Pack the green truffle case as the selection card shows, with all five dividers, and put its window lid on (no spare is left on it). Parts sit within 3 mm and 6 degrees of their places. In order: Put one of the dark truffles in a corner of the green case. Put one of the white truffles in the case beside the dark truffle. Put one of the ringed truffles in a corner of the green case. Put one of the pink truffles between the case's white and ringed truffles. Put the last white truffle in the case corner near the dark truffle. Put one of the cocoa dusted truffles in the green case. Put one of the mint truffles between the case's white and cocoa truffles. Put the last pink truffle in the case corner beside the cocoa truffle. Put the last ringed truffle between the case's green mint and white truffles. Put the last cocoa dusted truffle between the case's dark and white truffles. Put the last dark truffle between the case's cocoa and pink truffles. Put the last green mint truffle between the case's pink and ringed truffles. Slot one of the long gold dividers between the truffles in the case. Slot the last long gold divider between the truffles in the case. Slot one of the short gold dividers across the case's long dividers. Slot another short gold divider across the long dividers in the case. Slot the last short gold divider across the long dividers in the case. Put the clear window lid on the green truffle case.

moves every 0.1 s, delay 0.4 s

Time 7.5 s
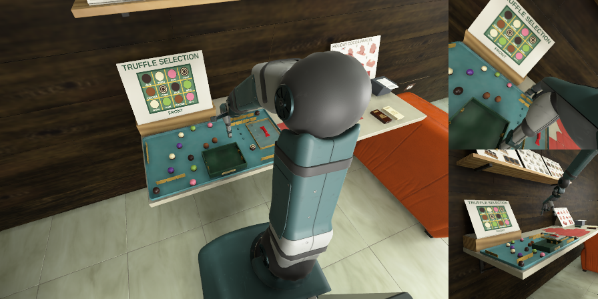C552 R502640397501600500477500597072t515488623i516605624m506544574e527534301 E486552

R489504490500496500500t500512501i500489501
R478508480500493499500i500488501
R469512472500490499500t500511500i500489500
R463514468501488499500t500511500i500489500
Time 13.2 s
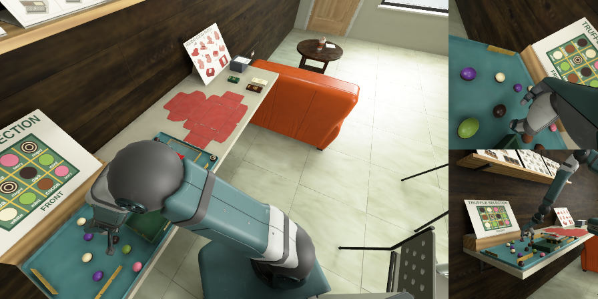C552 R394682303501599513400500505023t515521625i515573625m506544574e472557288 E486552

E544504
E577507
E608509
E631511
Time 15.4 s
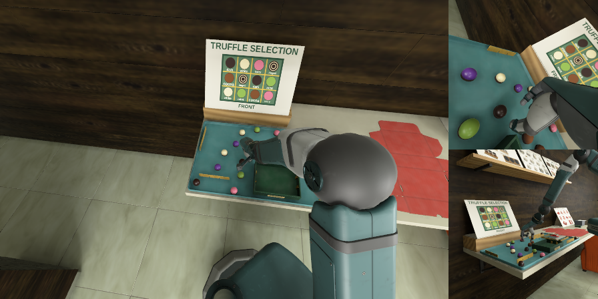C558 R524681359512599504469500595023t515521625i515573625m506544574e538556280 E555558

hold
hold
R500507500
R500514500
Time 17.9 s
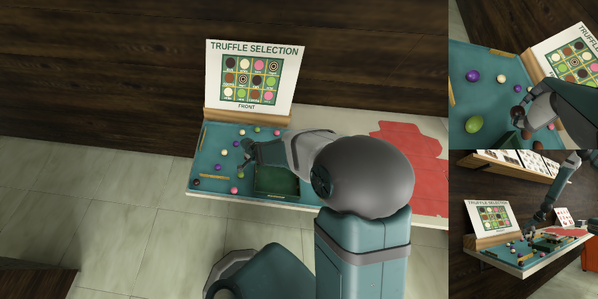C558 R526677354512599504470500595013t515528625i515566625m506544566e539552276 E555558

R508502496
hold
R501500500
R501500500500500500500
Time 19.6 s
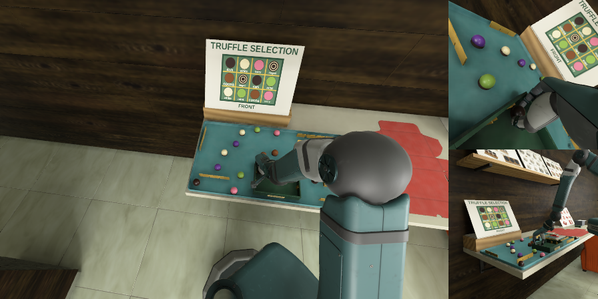C558 R540691345512599503479500598014t515527625i515567625m506545564e545558282 E555558

hold
hold
hold
hold
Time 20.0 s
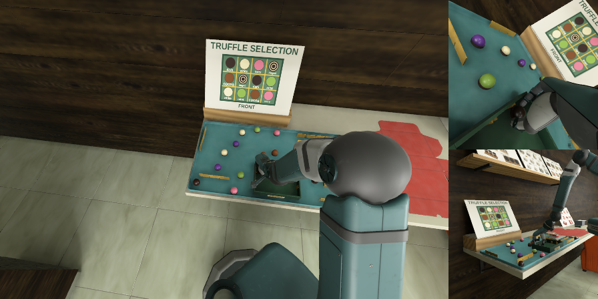C558 R541691345512599503479500598019t515524625i515570626m506545564e545558282 E555558

R500499499502502501500
R501499499506503503500
R501499498510505504500m500500502
R501499497512506506500m500499503
R501499497514507507500t500501500m500500505
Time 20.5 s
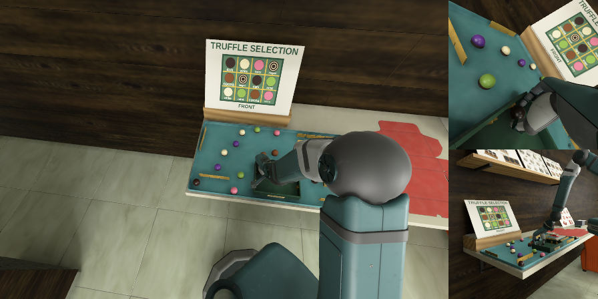C558 R540691345512599503479500598020t515522625i515570625m506544567e545558282 E555558

R502499497514506507500m500500505
R502499497515505506500m500500502
R501499498516504506500m500500502
R500500501516502504500
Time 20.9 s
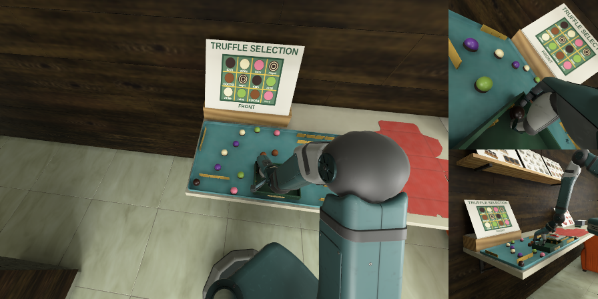C558 R541691345507599515487486598020t515522625i515571626m506543569e545559283 E555558

R500500503516501502500
R500500504513500500500
R500500505509500500500
hold
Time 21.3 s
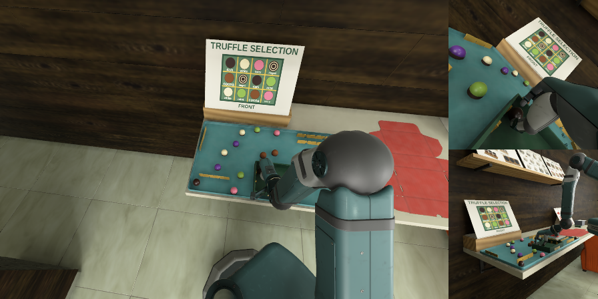C558 R541690345500593537497463593019t515523625i515571626m506543573e546564287 E555558

hold
hold
R500495500498500500500
R500489501496500499500
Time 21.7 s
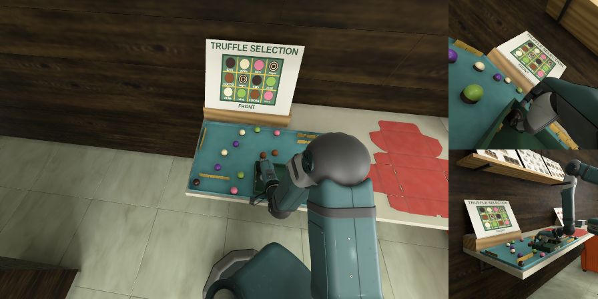C558 R541689347499584554498446584019t515523625i515571626m506543574e546572292 E555558

R500481500492500499500
R500475500487500500500
R500474501484500500500
R498477502483499499500t500498500i500502500
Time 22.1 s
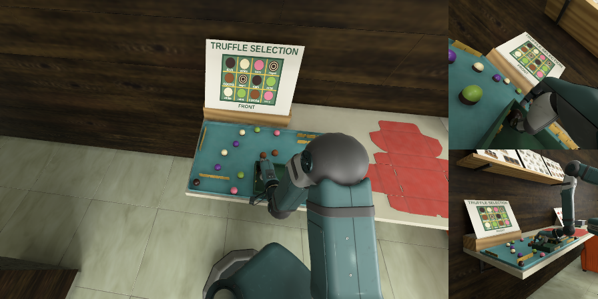C558 R541689348498585553498447585019t515523625i515571626m506543574e546571292 E555558

R491483507484497497500
R482489513486494496500
R471496518488490495500
R463501521491487494500
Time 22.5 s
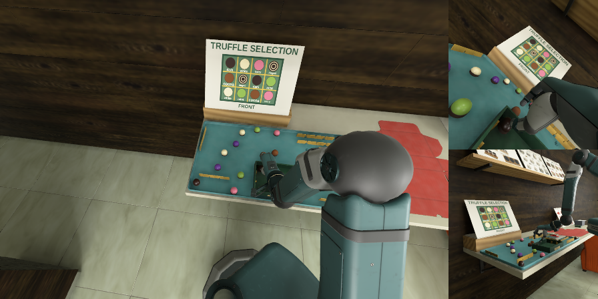C558 R541680348499592538498462592019t515523625i515571626m506543574e546556281 E555558

R459504523492486493500
R458506524493486494500
R457508524494488495500
R456509524495489496500
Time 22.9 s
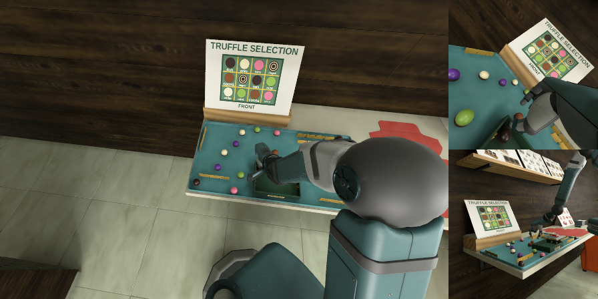C558 R533675352502598518487483598022t515521625i515573626m506543574e543550274 E555558

R458510522497491497500
R463510519499493498500
R473508513500495499500
R484505508
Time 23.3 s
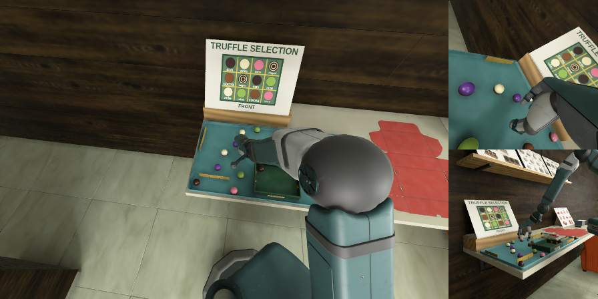C558 R516678362509599508467496594022t515521625i515573626m506543574e535556280 E555558

R492502503
hold
hold
R500499500500500500500
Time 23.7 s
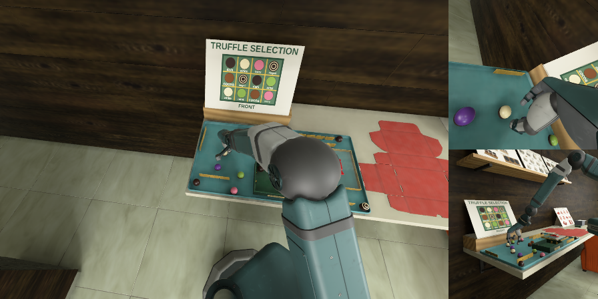C558 R501682371512599505456501590022t515521625i515573626m506543574e528565285 E555558

hold
R500500500
R500501499
R501506499
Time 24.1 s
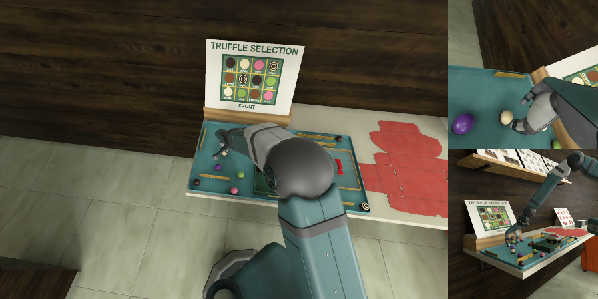C558 R499682372511599505456500590022t515521625i515573626m506543574e527566286 E555558

R501513499
R501519500
R500522499t500507500i500494500
R500517500
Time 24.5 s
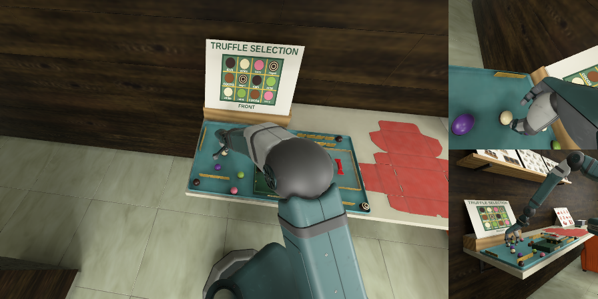C558 R499683372511599505456500590022t515521625i515573626m506543574e527566286 E555558

R500510500t500507500i500494500
R500504500t500506500i500494500
Rt500503499i500497499
Rt501506498i501494498m500500498
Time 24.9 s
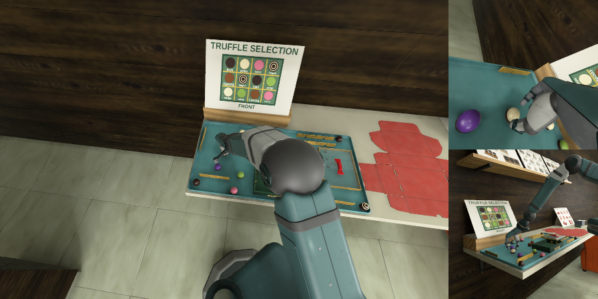C558 R499690371512599505456501590020t515522625i515572626m506543574e526571289 E555558

Rt501507498i501493498m500500497
R500500499t501508498m500500497
R500493499m500500497
R501485499i501493498m500500497
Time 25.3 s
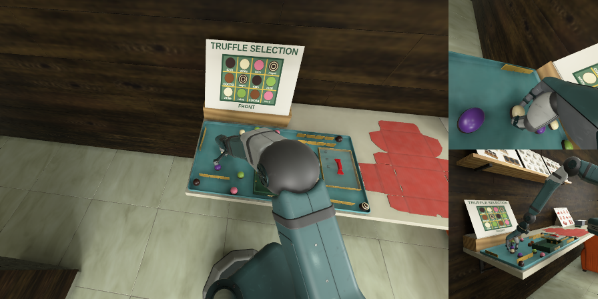C558 R499693372511599505456500590013t515527625i515567626m506543574e526573290 E555558

R502471499
R505462498500501500500m500500497
R516466491500502500500
R528477485500504500500i501493499m500500497
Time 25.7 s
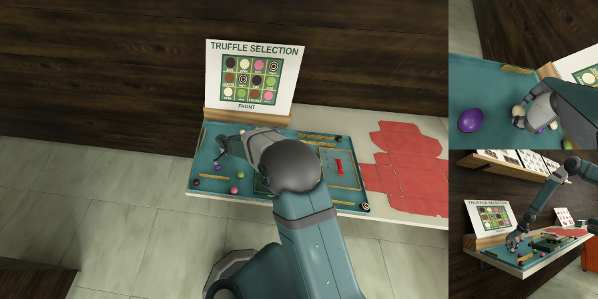C558 R499691371512599505456500590012t515528624i515567625m507544570e526572289 E555558

R539487480500506500500
R547494476500508500500
R550498474500508500500
R551500474499509500500
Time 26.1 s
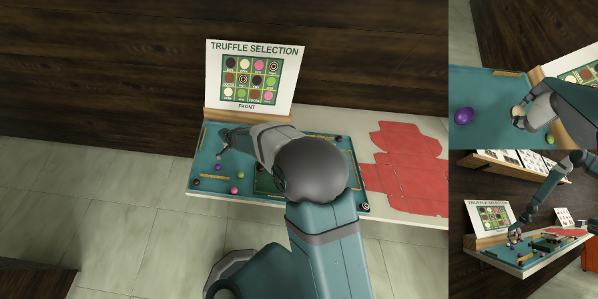C558 R504677369512599506458500591012t515528624i515566625m507544567e529562283 E555558

R551502475499509500500
R550505476499509500500
R548508477500509500500
R544510479500509500500
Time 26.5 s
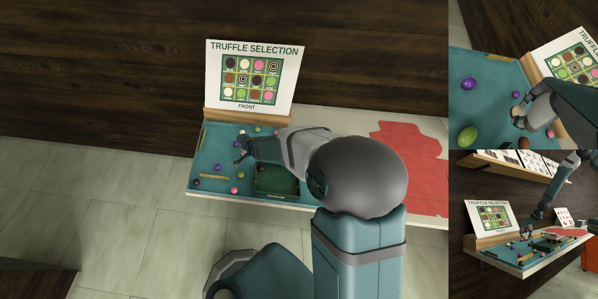C558 R524675358512599505468499595012t515528624i515567626m507544565e537553277 E555558

R533509484499507500500
R521506490499504499500
R511503496
hold
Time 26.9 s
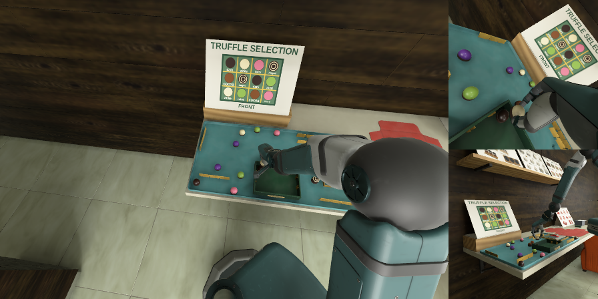C558 R544677347512599503482499598012t515528624i515567626m507544565e546549273 E555558

R502500500
hold
hold
hold
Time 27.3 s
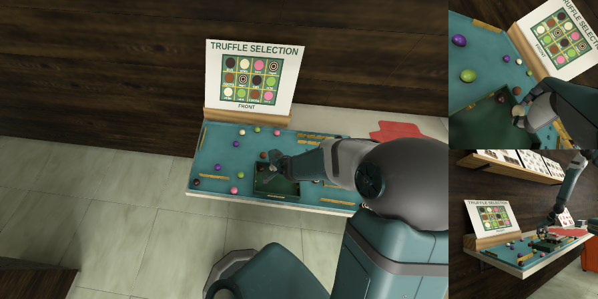C558 R551679343513599501488500599012t515528624i515567626m507544565e550549273 E555558

hold
R501499500
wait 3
R500507500
R500515500
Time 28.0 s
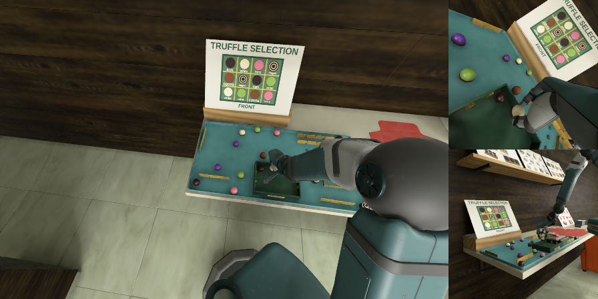C558 R552679343513599501488500599012t515528624i515567626m507544565e550549273 E555558

R500523501
R499526501
R499520500
R500511499t501505499i501494499m500501500
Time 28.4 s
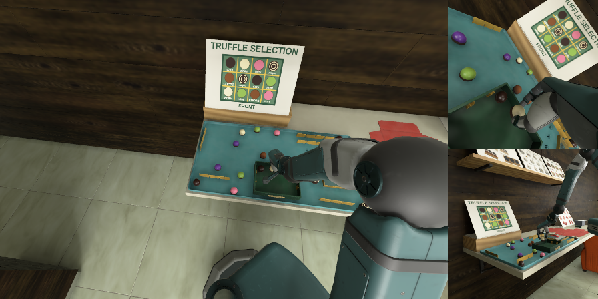C558 R552681343513599501488500599012t515528624i515567626m507544565e550549274 E555558

R500505499t500502500i500498500
Rt500499500i500501500m500499500
Rt500497500i500503500m500499500
Rt500496500i500504500
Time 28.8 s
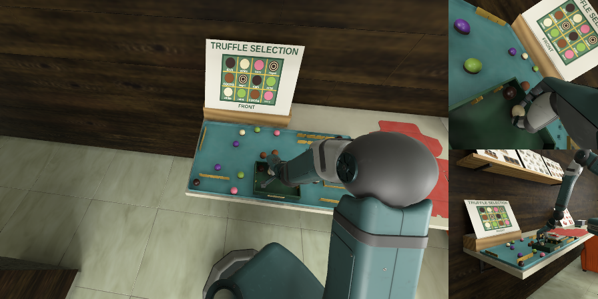C558 R551691343513599501487501599012t515528624i515567626m507544565e551556281 E555558

hold
Rm500500502
Rm500500506
hold
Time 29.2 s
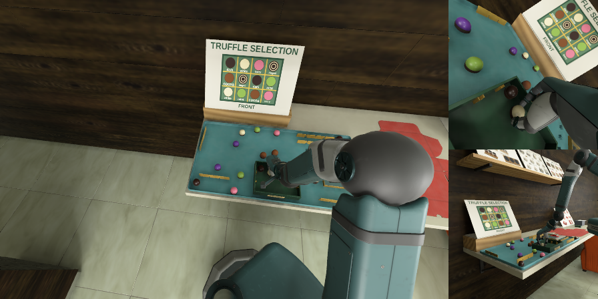C558 R551691344513599501487500599015t515526625i515569626m507543565e551557282 E555558

hold
R500500500501501500500
R500500499503502501500
R501499499506503502500
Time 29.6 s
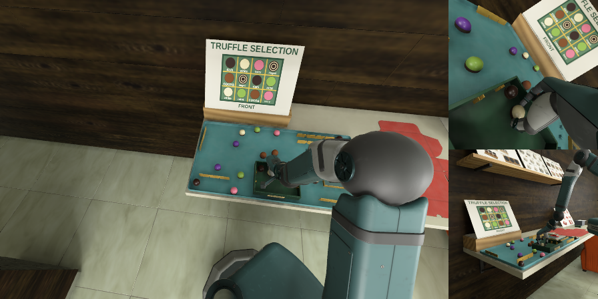C558 R551691344513599501487500599019t515524625i515571626m507543569e551557282 E555558

R501499498510505504500m500500501
R500499497513506505500m500500502
R500499496514506506500
R500499497515506506500m499500502
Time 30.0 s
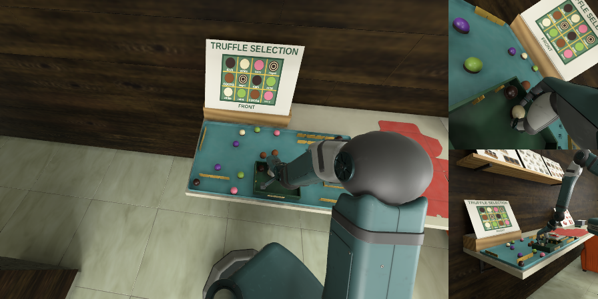C558 R551691344512599504489497599019t515523625i515571626m507543571e551557282 E555558

R500499498516505505500
R501499499516504504500
R501500501517502502500
R501500503516501500500
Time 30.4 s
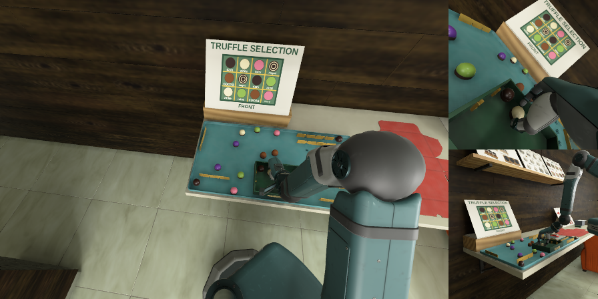C558 R551691343506597523499477597019t515523625i515571626m507543573e551559283 E555558

R501500505512500500500m500501501
R500500506508500500500
hold
R500500501502500500500
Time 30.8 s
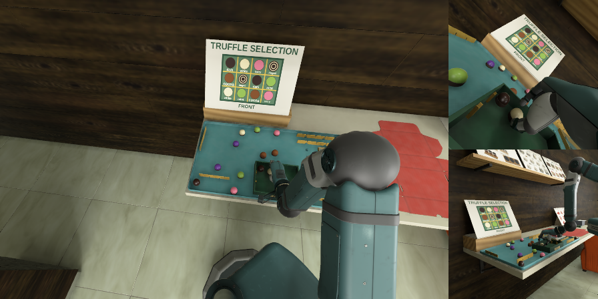C558 R551690344503589545505454589019t515523625i515571626m506543573e552566289 E555558

hold
hold
R500494500498500500500
R500488500495500500500
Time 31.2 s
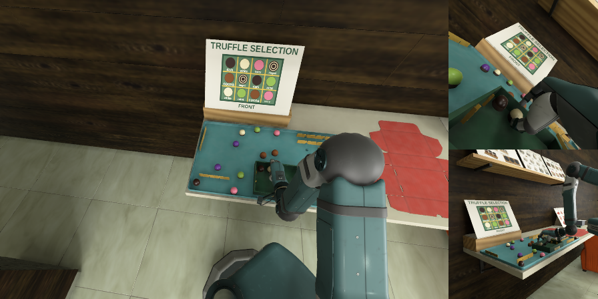C558 R552689346503584554505446584019t515523625i515571626m506544574e552572292 E555558

R500480500490500500500
R500473500486500500500
R501473500483500501500
R505477501482501502500t500497500i499501500
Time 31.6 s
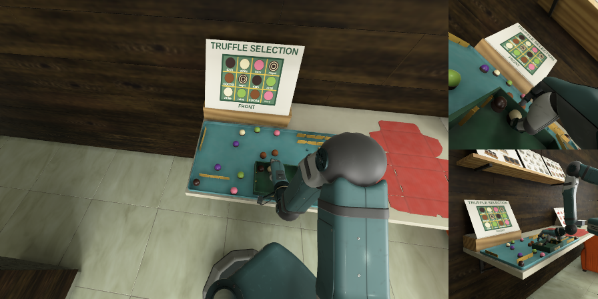C558 R552688346503585553505447585019t515523625i515571626m506544574e552571292 E555558

R516484499484505503500
R527491496487509505500i500501500
R537498494490513506500
R543502492492515506500
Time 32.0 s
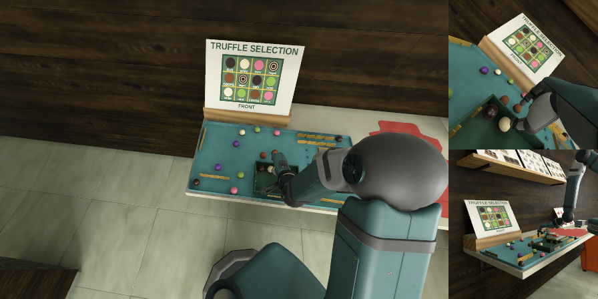C558 R552678346502594533506466594019t515523625i515571626m506544574e552555280 E555558

R546504491493516506500
R547504491494516506500
R550506490495516505500
R552509490495515504500
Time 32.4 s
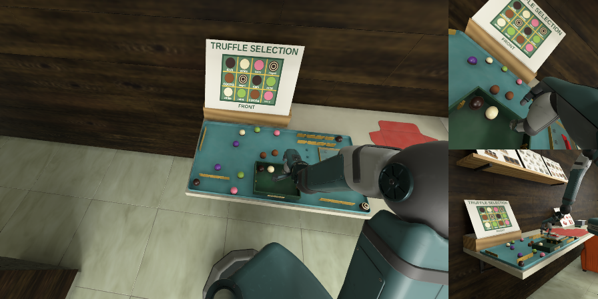C558 R564675343498599516523485596023t515521625i515573626m506544574e556547271 E555558

R550511490497514503500
R545511490498512502500
R534509491499508501500
R523506494500505500500
